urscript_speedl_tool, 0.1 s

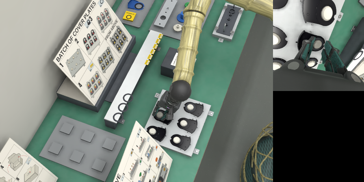R 43 1674 961, -32 94 12, -87 -34 37, 34. Base. Camera 1716, -3 84 54, 100 4 0

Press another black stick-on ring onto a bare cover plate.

speedl(in_tool([-0.005, -0.004, 0.006, 0.00, 0.00, 0.00]), a=5)
rq_move(178)
set_base([0.000, 0.000, 0.00])
